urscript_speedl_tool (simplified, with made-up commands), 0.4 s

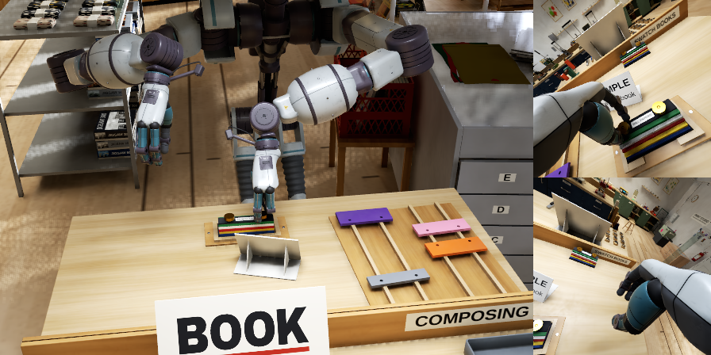R -282 747 1419, 0 100 -1, -28 -1 -96, 42, tips 21 27 154, 34 89 155, 9 89 155. L -24 949 1449, 0 100 0, -12 0 99, 4, tips 4 -42 154, 37 -78 155, 9 -55 88. Base. Camera 1022, -1 50 86, 100 2 0

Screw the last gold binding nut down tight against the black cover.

right: speedl(in_tool([0.000, 0.000, 0.000, 0.00, 0.00, 0.00]), a=5)
right: rq_move(165)
right: set_thumb([0.000, 0.000, 0.000])
right: set_index([0.000, 0.000, 0.000])
right: set_middle([0.000, 0.000, 0.000])
left: speedl(in_tool([0.000, 0.000, 0.000, 0.00, 0.00, 0.00]), a=5)
left: rq_move(249)
left: set_thumb([0.027, -0.024, -0.007])
left: set_index([-0.019, 0.023, -0.005])
left: set_middle([0.000, 0.000, 0.000])
set_base([0.000, 0.000, 0.000])
